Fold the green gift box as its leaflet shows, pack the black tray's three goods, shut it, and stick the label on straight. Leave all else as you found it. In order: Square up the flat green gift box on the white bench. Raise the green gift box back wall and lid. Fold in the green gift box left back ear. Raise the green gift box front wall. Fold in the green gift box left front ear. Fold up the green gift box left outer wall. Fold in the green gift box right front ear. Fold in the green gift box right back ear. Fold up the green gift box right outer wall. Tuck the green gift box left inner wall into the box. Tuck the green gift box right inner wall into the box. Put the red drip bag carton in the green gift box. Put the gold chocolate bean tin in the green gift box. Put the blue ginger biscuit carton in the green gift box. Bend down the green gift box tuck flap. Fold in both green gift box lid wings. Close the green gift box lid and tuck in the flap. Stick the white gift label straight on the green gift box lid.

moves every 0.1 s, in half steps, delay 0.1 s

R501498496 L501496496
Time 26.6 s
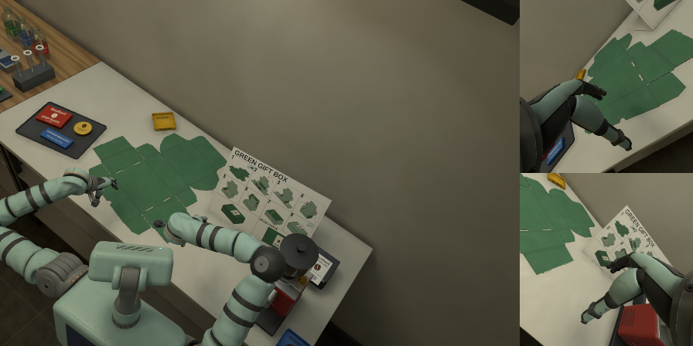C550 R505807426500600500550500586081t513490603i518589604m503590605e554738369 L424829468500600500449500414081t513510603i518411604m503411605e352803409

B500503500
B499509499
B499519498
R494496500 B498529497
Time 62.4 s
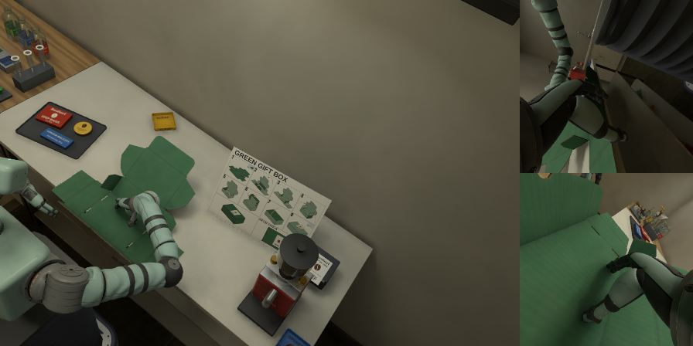C550 R440860470498600502420497560081t513490602i518590604m503590605e490810392 L372856464539590518423521561067t513500604i518421605m503421605e271821448

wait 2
Rm498500502 L501500504
L501502504
hold
L501500504
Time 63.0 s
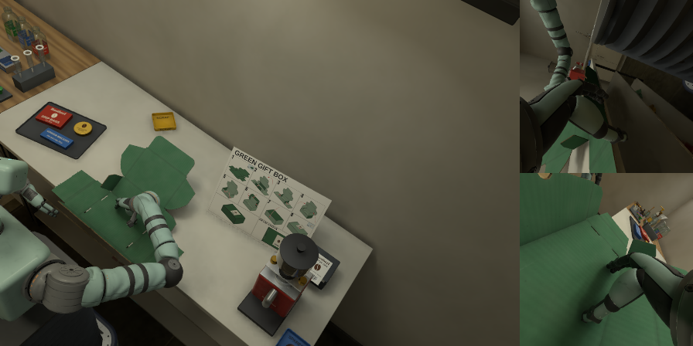C550 R440860470498600503420497560081t513490603i518590604m503590606e490810391 L372856464539590518423521560067t513500604i518421605m503421605e271821448

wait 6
Rm497500501
hold
Rt501504501
hold
Rm498500500
hold
L503500505504500499500
L503502509514498494500
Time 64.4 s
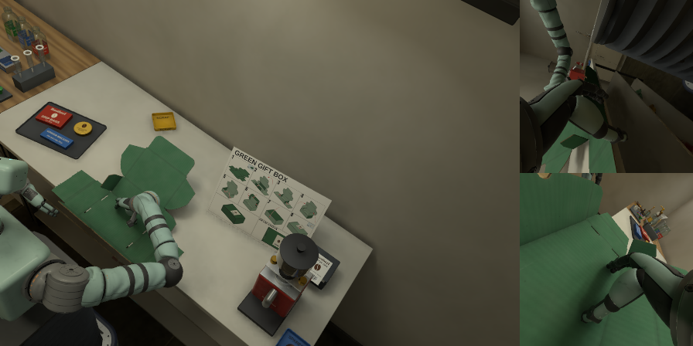C550 R440860470498600502420497560081t513490603i518590604m504590605e490810392 L372856465539590518423521561067t513500604i518421605m503421605e271821448

L505504512522498488500
Rt500505501 L506504514527498485500
Rm497500502 L512504524524498488500
L522502546
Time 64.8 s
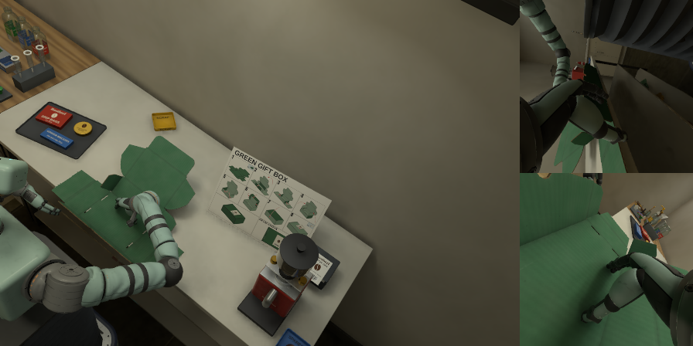C550 R440860470498600502420498560081t513490603i518590604m503590604e490810392 L373857469547581535424516563067t513500604i518421605m503421605e271825440

L536496561e536518554
L554484558493500504500e550518579
L567476541487500509500e563514591
L577476516486500511500e571514585
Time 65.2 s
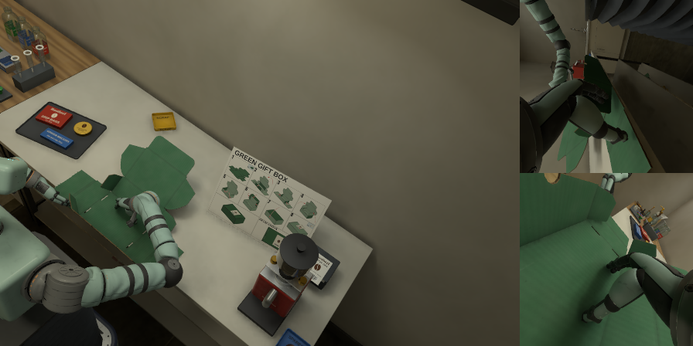C550 R440860470498600502420497560081t513490603i518590604m503590605e490810392 L384855479544584532424517563066t513500604i518421605m504422605e282829456

L577480493486498511500e574516566
L566490474487498509500e565520540
L551498461490500505500e553522520
L536506456493500504500e537522503
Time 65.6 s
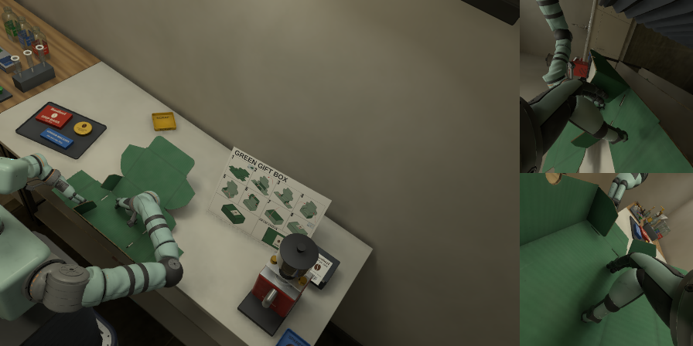C550 R440860470498600502420497560081t513490603i518590604m504590605e490810392 L398853474538589525422517561066t513500604i518422605m503421605e296833466

L523508459493500504500e525520493
L511510464
L505510470i499500500
L501506482
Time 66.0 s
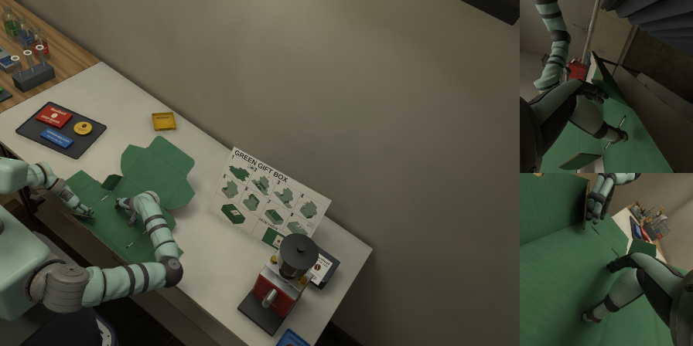C550 R440860470498600502420497560081t513490603i518590604m504590605e490810392 L401855466537590522422517560066t513500604i518422605m503421605e299837464

L499500498
Rm497499501 L498492520i500499500
L490488541i501499500
L470488558503500497500
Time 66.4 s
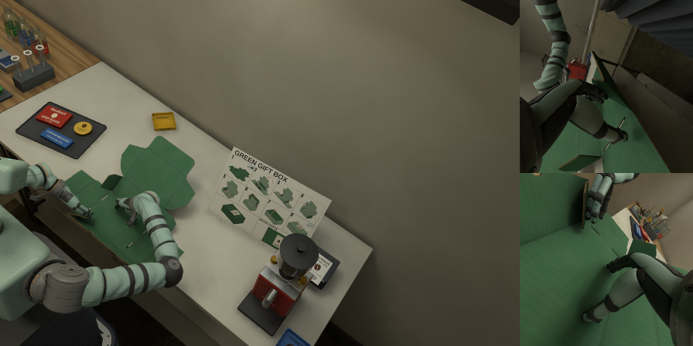C550 R440860470498600502420497560081t513490603i518590604m503590605e490810392 L400854469537590522422517560066t513500604i517421605m503421605e298835466

L448492564496502501500e452458513
Rm497499502 L427502556471502514500e451442525
L421508543451502523500e459436532
L428508531450502523500
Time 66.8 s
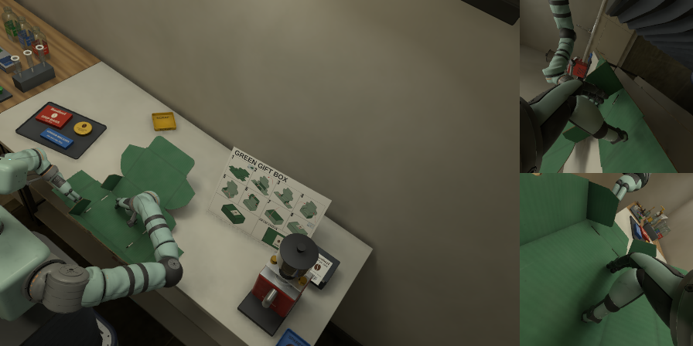C550 R440860470498600502420497560081t513490603i518590604m503590605e490810392 L388854479532594509421521558067t513500604i518421605m503421605e290827469

L446508522459502519500
L473504513478500510500
hold
L502498501499500502500
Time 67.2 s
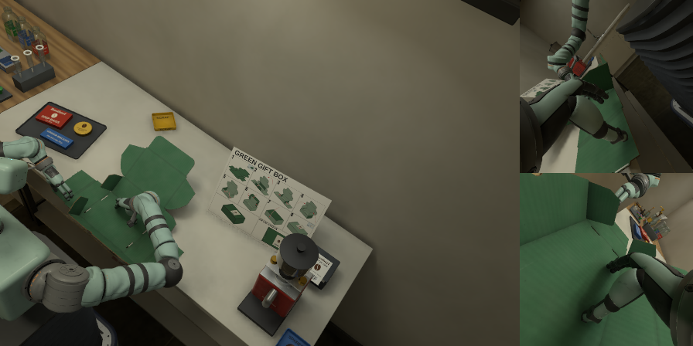C550 R440860470498600502420497560081t513490603i518590604m503590605e490810391 L378855482522597486419526553067t513500604i518421605m503421605e286818473

hold
hold
L499500502
hold
hold
hold
Rm497499501
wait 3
L487506488489492480500t500497500i500502500m500502500
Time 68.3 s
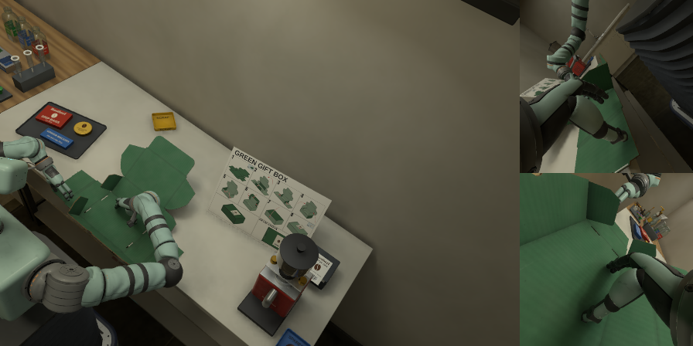C550 R440860470498600502420497560081t513490603i518590604m503590605e490810392 L378856482521597486419525553067t513500604i518421605m503421605e286818473

L472514473481482459500t500492500i500507500m500508500
Rm497499501 L462520466478474448500t500487500i500511500m500512500
Rt499505501 L459524463475470443500t500488500i500511500m500512500
L461530463474468440500t500497500i500501500m500501500
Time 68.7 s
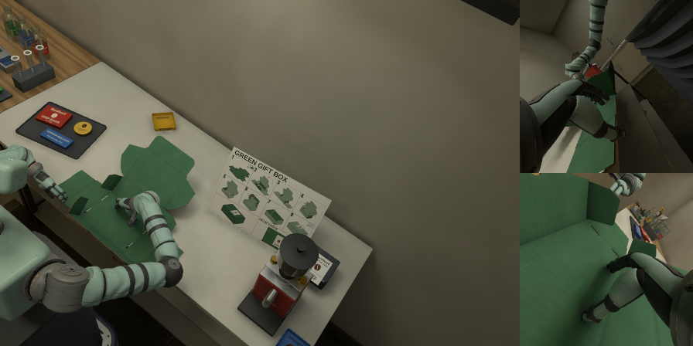C550 R440860470498600502420497560081t513490603i518590604m503590605e490810392 L373858476552583479426556536049t513491604i518430606m503430605e278829448

L470536466478466441500t501486498i500509499m500505499
L496554478484458447500t500498500i500504500m500504500
L523570494490450455500t500501500i500502500m500502500e596570380
L543570511495452467500t501488498i500509499m500506499e616564411
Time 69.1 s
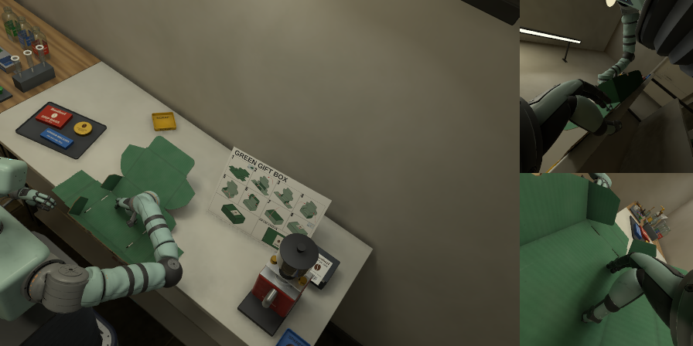C550 R440860470498600502420497560081t513490603i518590604m503590605e490810392 L370867470586550490450587508034t513483604i518437605m503436605e290844419

L554558522495462480500t500501500i500501500m500501500e603546453
L552532528498478491500
L540506528t499506501
L519484520499498502500i500498500
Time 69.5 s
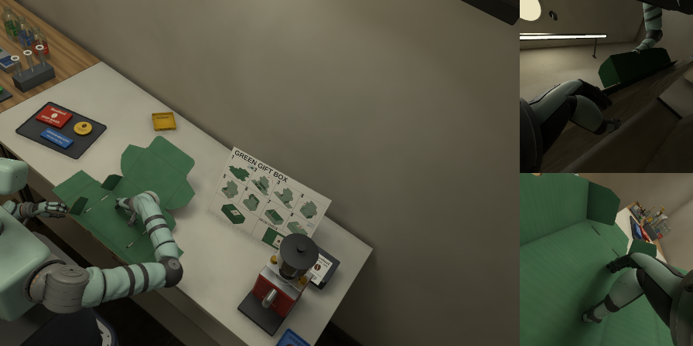C550 R440860470498600502420497560081t513490603i518590604m503590605e490810392 L381877475592537510463593496033t513483604i518438605m503437605e306851415

Rt500504501m498499501 L503466511
L498456506499500504500
L499450504498502506500m500499500
Rt501505501m498499502 L504446499498506506500
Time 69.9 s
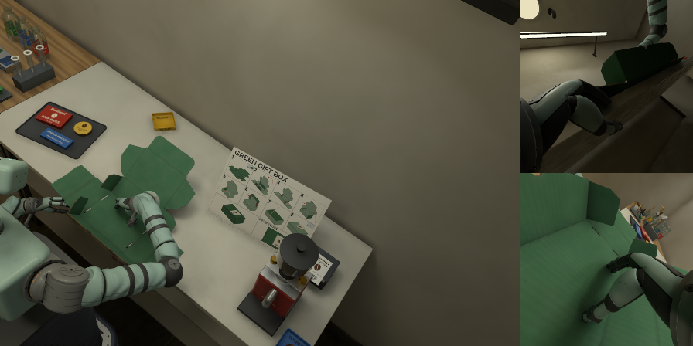C550 R440860470498600502420497560081t513490603i518590604m503590605e490810392 L382870477591539510461592496035t513484604i518437605m503438605e303849414

L509444497500508508500m500498500
L519446493499512512500
L526450491500516515500
L534456491499518516500m500498500
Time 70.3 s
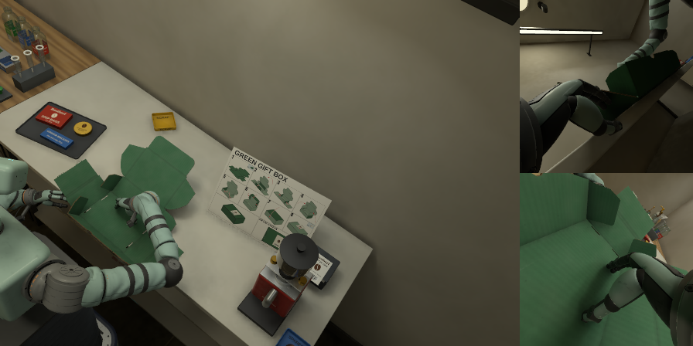C550 R440860470498600502420497560081t513491603i518590604m503590605e490810392 L385858475588547503453588498035t513484604i518437605m503437605e296847418

L540460491501518519500m500499500e474488567
Rm499498501 L542470492501518519500i500498500m500501500
L542478493501518519500i500497500m500501500
L532488497502512515500i500496501
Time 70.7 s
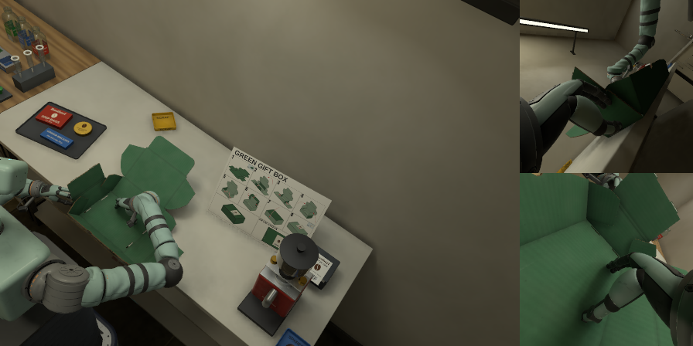C550 R440860470498600502420497560081t513491603i518590604m503590605e490810392 L392852473581558493443582505034t513484604i518439605m503436605e292845429

L517494499502508509500i500495501
Rt500505501 L499500502499500498500
L482504505497490489500i500495501
Rm498499502 L462518510497482480500i500495500
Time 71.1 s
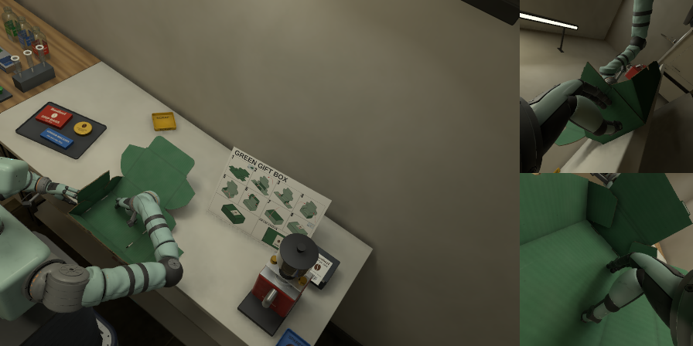C550 R440860470498600502420497560081t513490603i518590604m504590605e490810392 L395851472578561489439579508035t513484604i517437605m503437605e292845433

L447534511499478475500
Rm497498502 L447552516500474473500
R500516500 L456560514501476475500i501500500
R499500502 L459546492501484484500i501502500
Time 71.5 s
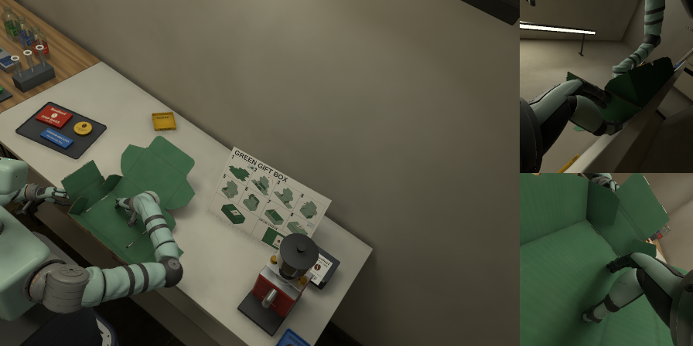C550 R440860470498600502420497560081t513490603i518590604m503590605e490810392 L385859475589546503454589498037t513484604i517433605m503437605e298848416

R499486504 L461524470500492494500i500503500
R499484504t500501500 L476508474
Rt500496500m501500499
Rm502501499 Li500501500
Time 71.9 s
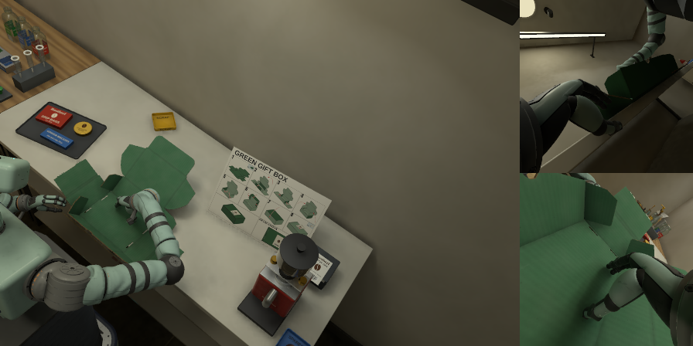C550 R440859471499600501420499560081t513494603i518590604m501588607e491808393 L379864472591541508459591496036t513485604i518436605m503437605e297846409

Rm502502499
Rt500499500
Rt500499500
L499498498
L497498495
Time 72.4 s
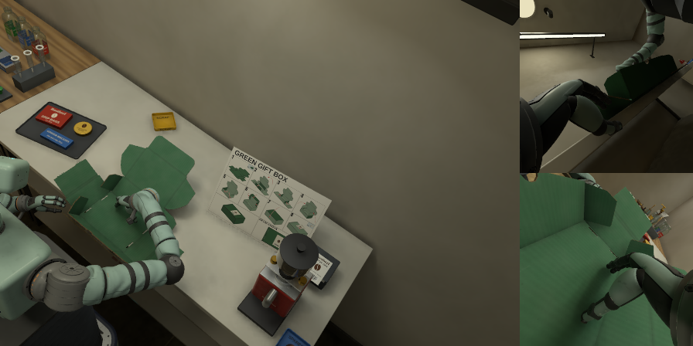C550 R440858471499600501420499561081t513489603i518590604m503590606e491808393 L379863471591541508459591496035t513485604i518437605m503437605e297846409

R499496498
hold
hold
hold
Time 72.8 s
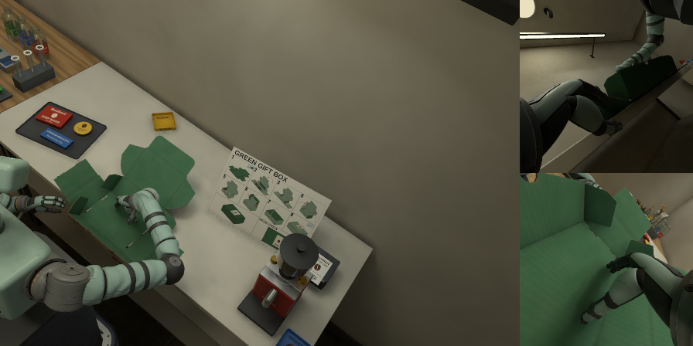C550 R440858471499600501420499561081t513489603i518590604m503590606e491808393 L379864471591541508459591496035t513485604i518437605m503437605e297846408

Re491520495
Re478548489
Re469562487
Re462564489
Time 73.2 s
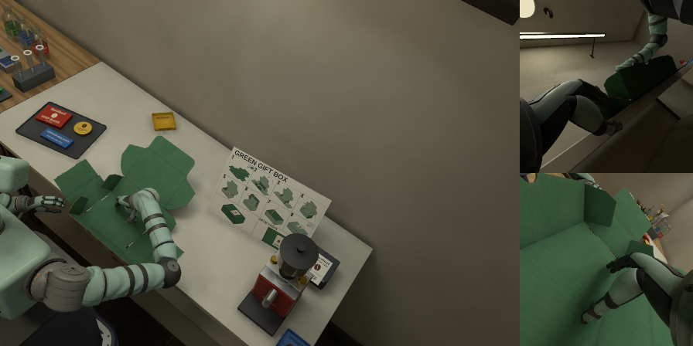C550 R440858471499600501420499560081t513489603i518590604m503590606e487816391 L379864471591541508459591496035t513485604i518437605m503437605e297846408

Re455564491
Re462550495
hold
hold
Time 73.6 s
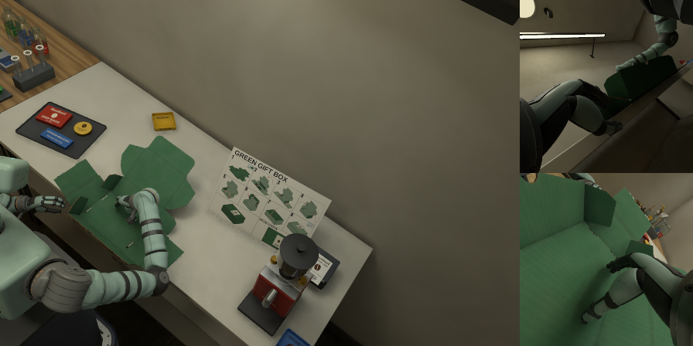C550 R440858471499600500420499561081t513489603i518590604m503590606e480826389 L378864471591541508459591496035t513485604i518437605m503437605e297846408

L501496498
hold
Rt500501500i500496501m500499499 Lt500501500i500499500m500499500
R500476492t500507501i500492501m500493499 L496480493501510511500t500507500i500493500m500493500
R504444480t500510501i500492501m500489500 L492454483503522526500t500512500i500488500m500488500
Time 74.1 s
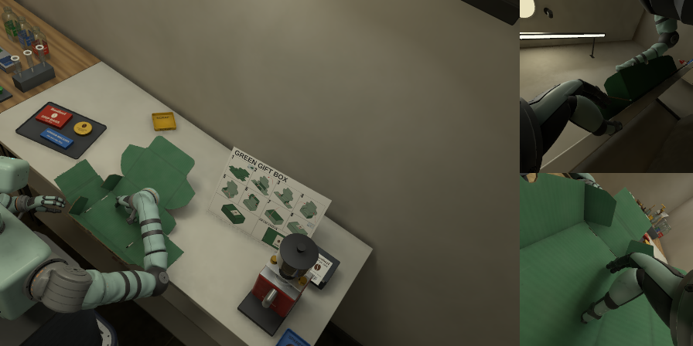C550 R440856470499600501421499561081t513491604i518585605m503588605e481825389 L378862470589544505456590498039t513486605i518435605m503435605e294845410

R506418464502500501500i500494500m500494500 L491434474505534539500t500517500i500484500m500484500
R510402451t500503500i500499500m500499500 L495422467507542548500t500518499i500483499m500482500
R514418425503500505500t500512501i500492501m500496500e543470446 L519418470507540554500t500516498m500485500
R515448398505500510500t500501500i500499500m500497500e536494406 L553422476508534559500i500492499
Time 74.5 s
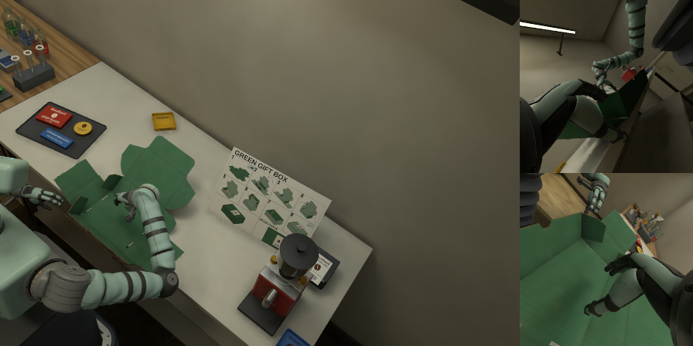C550 R442838459498600503421497561067t513500605i518579605m503581605e490817382 L378847464567573486429568518078t513506604i518416605m503415606e276832433

R519476380507500512500e526506376 L584434483512522558500t500505499i500495499e537436721
R520496375508500515500e511512357 L606446494516510553500e606458706
R519504372508498515500i500501500e495508346 L619452500517504549500e660468685
R517506372509498513500e482500341 L620456502517502547500e695458658
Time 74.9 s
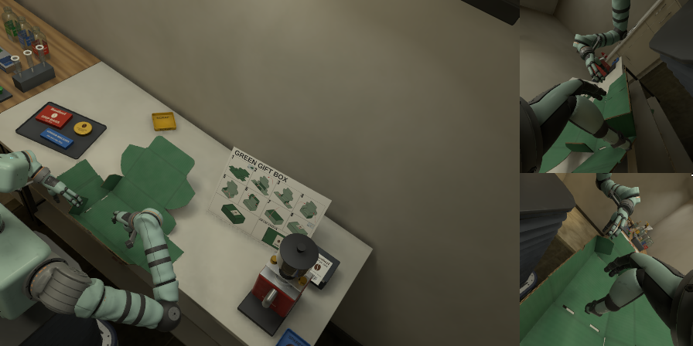C550 R446836434488599510422485560066t513500604i518579605m503578605e493819352 L398837462529595489411532532081t512511603i518411604m503411605e295822478

R515512373512500510500e461494336 L614484502518502545500e693460609
R513522377515500505500e434494335 L604524501516504538500
R510548395526498489500e395516346 L577562500510504524500
R505578418538500470500e349546368 L544590498503502509500
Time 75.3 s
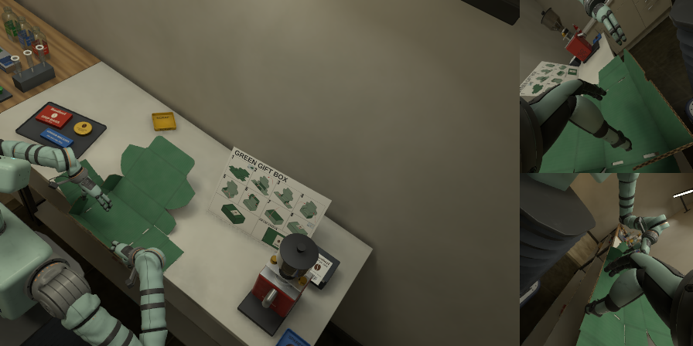C550 R450842409487596524422475557066t513500604i518579605m503578605e478820317 L419841464502600499406502535081t512511603i518411604m503411605e329817492

R509578457547502455500e333560409 L523594500501500502500
R515558498550504450500e343560458 L512582501
R519542520547504455500e367552492 L512564501
R520532525540502464500e393542508 L510548501
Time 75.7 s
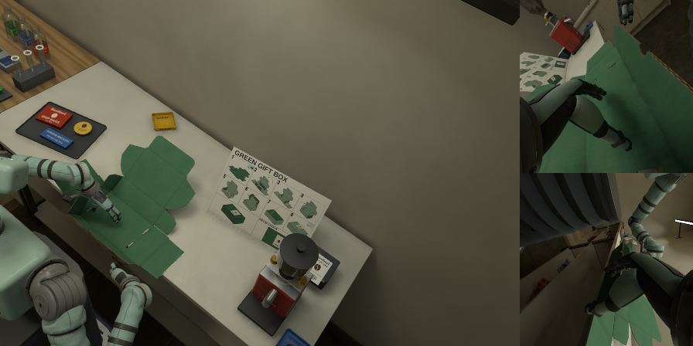C550 R453855407517580557416482551066t513500604i518579605m503578605e444833305 L423859464501600499406501535081t513511603i518411604m503411605e331827485

R528518531526502476500 L504528499
R542504542511502491500
R540490556498502501500 Lm500498501
R528476569489500507500e581520564 L502518501
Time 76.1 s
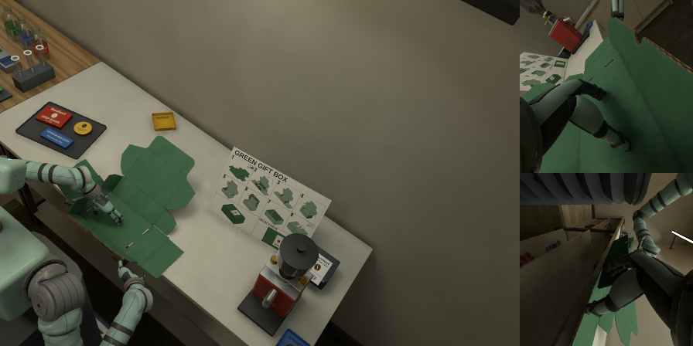C550 R461857416525572565414485549066t513500604i518579605m504578605e445839312 L424861464503600500406503535081t512511603i518411604m503412604e331828484

R503472574487500509500e576520575
R477478572485500510500m499501500e558520578 Lt502498501m500496502
R459486561486500511500
R449492547489502507500m499502500 Lm500495502
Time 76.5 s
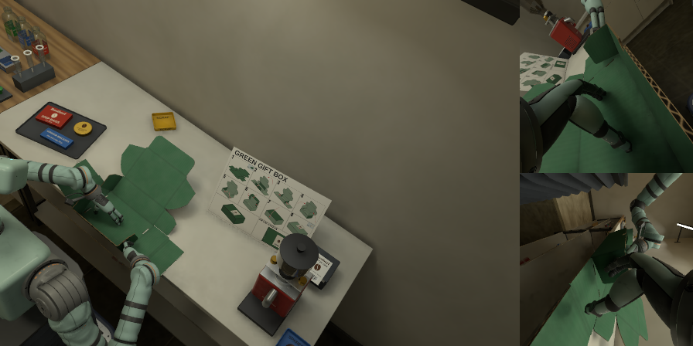C550 R457853431519580557415484551065t513500604i518579605m503577605e458843328 L424861464504600500406504535081t513512603i518411604m504413605e331829484

R445498530492500506500m500502500 Lt501497501m500494502
R450502514494500507500e484516525
R457508504494500505500e474516511 Lm499494501
R465512498
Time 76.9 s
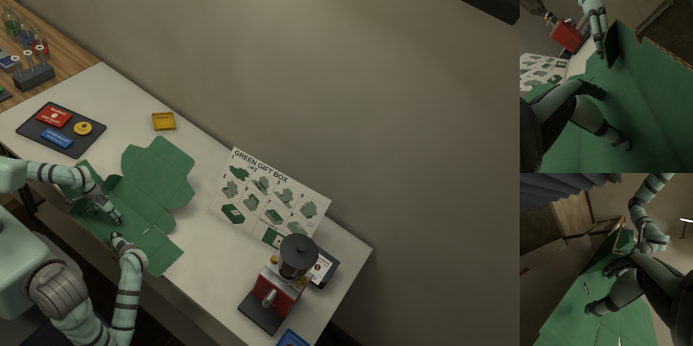C550 R446854435517583553416484552066t513500604i518578606m503579605e455846335 L424860464504600500406504535081t513511603i518411604m504412606e330829484

R476510495 Lm499494500
R489506495m500499500 Lm499493500
R508496500i500501499
R526486505i500502499
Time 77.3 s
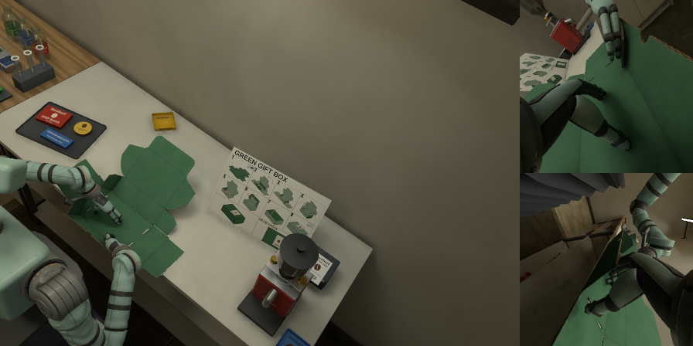C550 R443855434516583553416484552066t513500604i518578605m503579605e453847334 L424860464504600500406504535081t512510603i518411604m504412606e330829484

R548486500502500499500 Lm499493500
R565490490505500497500e528482481 Lt502498500
R576496489493498508500e550472492 Lm499492499
R578500496476498524500i500499500
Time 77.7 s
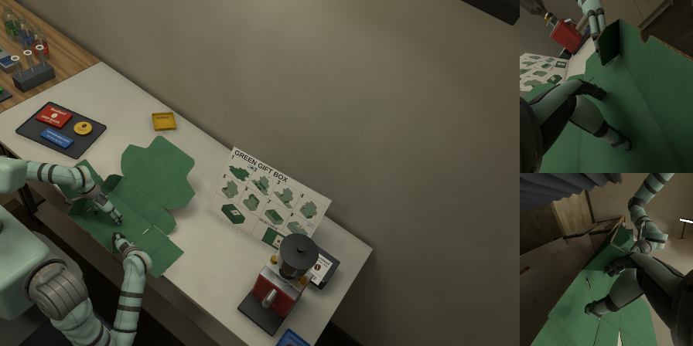C550 R455853433514584552416482552066t513500604i518580605m503578605e462843332 L424860464504600500406504535081t512510603i518411604m503411606e330829484

R576504506463498535500i500499501 Lm499492499
R570506510457498539500
R560504509460498538500 Lt502496500
R548502508466500532500 Lt502495501m499498501
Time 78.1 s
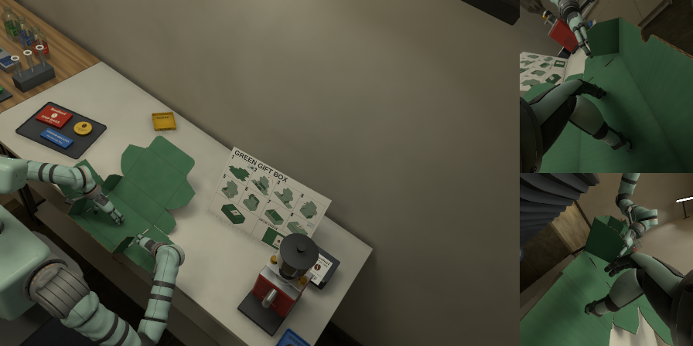C550 R469855433488596525421475556066t513500604i517579606m503578605e481831342 L424861464503600500406502535081t513512602i518411604m504405604e331828484

R530500505477500520500 Lm499500501
R512498501 Lt502492502m499501501
Lm499502501
Lm499503501
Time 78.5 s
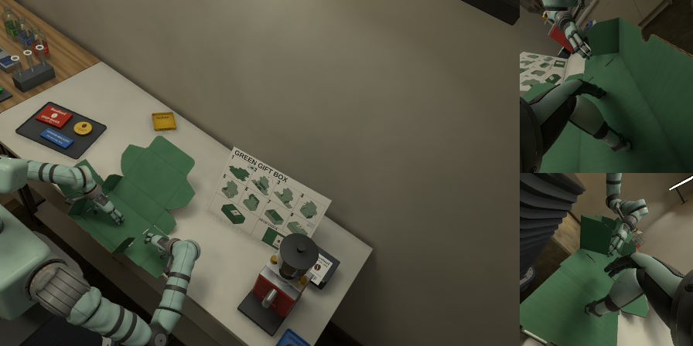C550 R473855433479597516423474559066t513500604i517579606m503578605e485827346 L424861464503600500406502535081t513512602i518411604m503405604e331828484

Lt501492502m499504502
Lm499505502
Lm499506503
R501500502 Lt501493501
Lm499507502
Lm500508502
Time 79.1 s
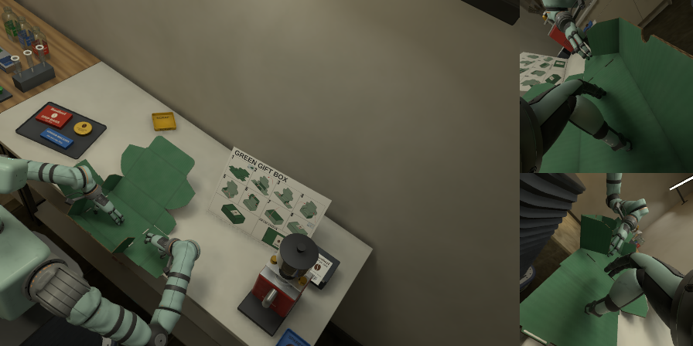C550 R473855434480597516423474559066t513500604i517579606m503578605e485828346 L424861464503600500406502535081t513511602i518411604m503406605e331828484

Lt501495501m500509502
Lm500510503
hold
Lm500511503
Lt500495501
Lm500512502
hold
Lm500513502
hold
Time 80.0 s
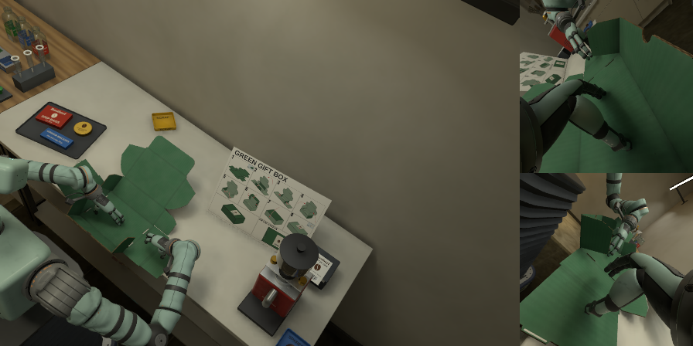C550 R473855434480597516423474559066t513500604i517579606m503578605e485828346 L424861464503600500406503535081t513511602i518411604m503407604e331828484

Lm500514503
hold
Lm500515503
R502496501 Lm500516503
R526492512494500492500
R557488525486500483500e529474542 Lm500517503
R577486537483500478500 Lt500495501
R586486548484500477500 Lm500518503
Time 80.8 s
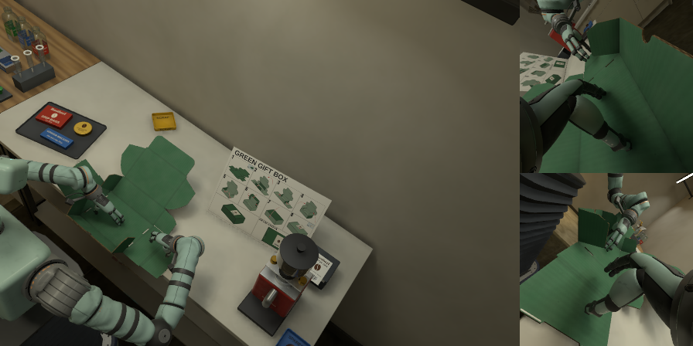C550 R482854437487599509422484560066t513500604i517579606m503578605e491822354 L424861464503600500406503535081t513511602i518411604m503408605e331828484

R582490562487500481500
R572494575493500489500
R558500586499500496500 Lm500518502
R540508589504500501500 Lm501518502
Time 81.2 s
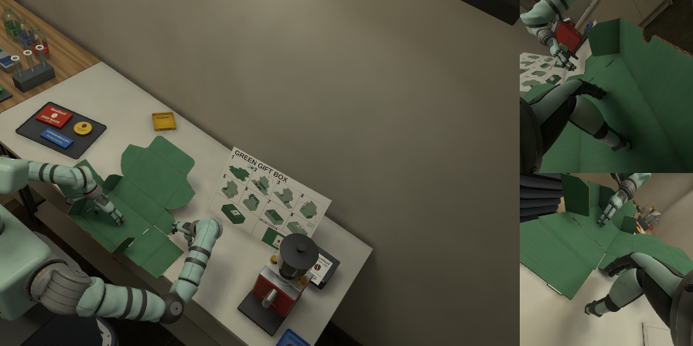C550 R498853449497600501420497561066t513500604i517579606m503578605e494816369 L425860464503600500406503535081t513511602i518411604m503409605e331828484

R499520575510500509500 Lm501519502
R464528552514502515500
R459520517511502512500
R472506490 Lt499495501m500520502
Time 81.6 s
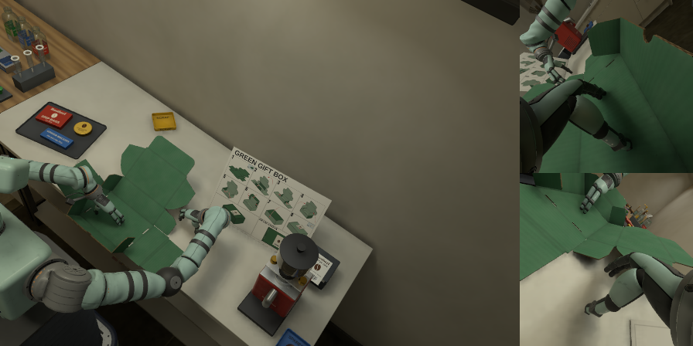C550 R498858465489599508421486560066t513500604i517579606m503578605e489817385 L425860464503600500406503535081t513511602i518411604m504409605e331828484

R480488477505500504500
R481474473507500506500
R473480465
R464492454 Lm501521502
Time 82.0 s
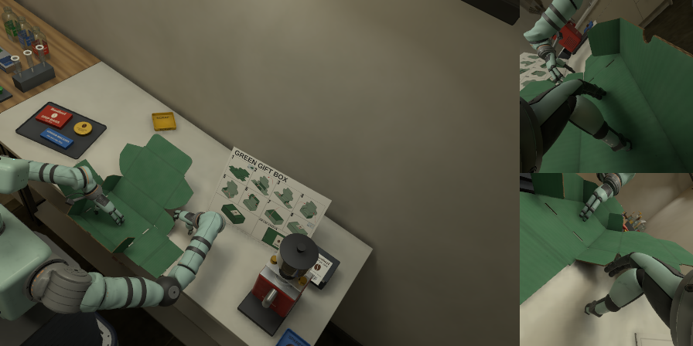C550 R493855460486598512422482560066t513500604i517579606m503578605e490820376 L425860464503600500406503535081t513511602i518411604m503409605e331829484

R457500448499498502500
R452502450i501500499
R446500463
R441496482e487520473 Lm501522502
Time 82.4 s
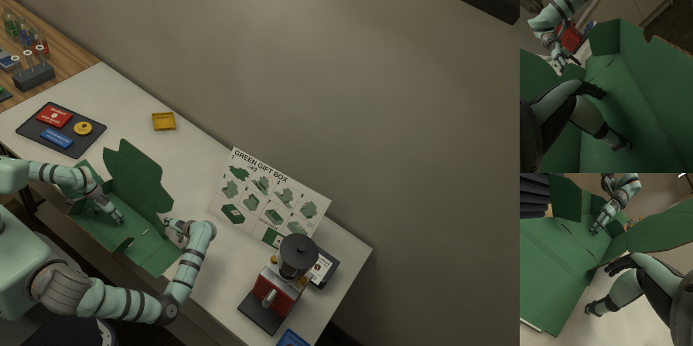C550 R484855449485598512422481560065t513500604i517578605m503578605e489824363 L425860464503600500406503535081t513511602i518411604m503409605e331829484

R438488505i501501500e486516498
R440482526
R451484546m500501500 Lt499495501
R464490560
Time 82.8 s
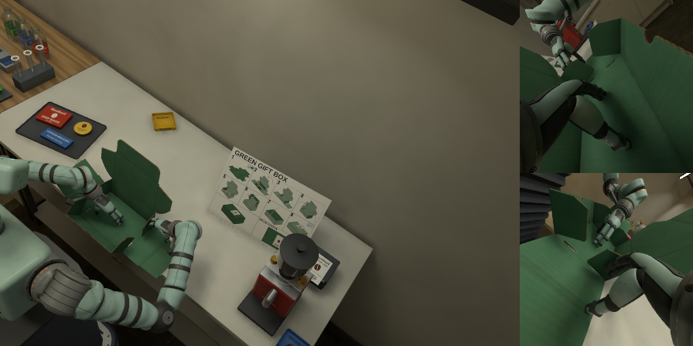C550 R472853451485598512422481560065t513500604i518579605m503576605e487826366 L425860464504600500406504535081t513510603i518411604m504416605e331828484

R475500564i499500500m500504500 Lm500512501
R486508561 Lm500510502
R495516544 Lm500508502
R498520527m500503500 Lm500507502
